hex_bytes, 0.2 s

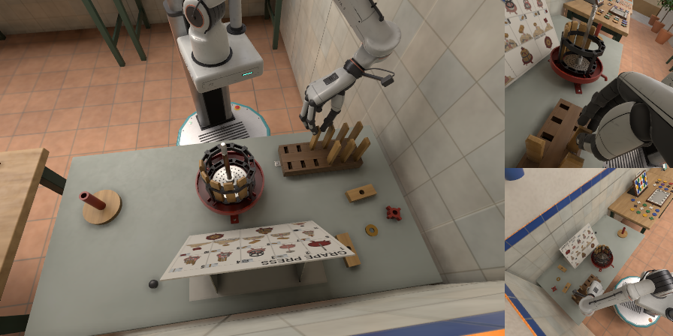R 227 648 513, 3 97 -25, -99 0 -12, 10, tips 22 50 177, 34 81 178, 9 82 178, -14 57 94, -31 55 85. Base. Camera 806, 0 88 48, 100 0 0

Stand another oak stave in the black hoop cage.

7F480382D800800800FFF8008118008027E58028007EE801800800800800800800800800800
